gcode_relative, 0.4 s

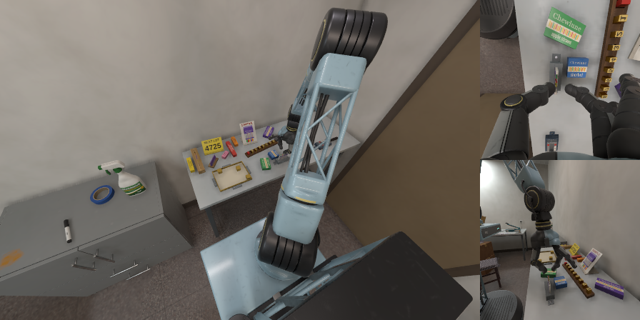R 532 -399 118, 8 0 -100, 100 -1 8, 17, tips 0 -21 176, 30 112 167, 0 19 178, -30 110 168. Camera 8 168 888, 57 -29 -77, -45 -89 0

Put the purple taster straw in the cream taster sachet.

G91 G1 X35.3 Y72.4 Z22.7 A0.0 B0.0 C5.8 S18.6
M100 (index) 0.0 7.1 -6.0
M100 (ring) 0.0 9.4 -7.8
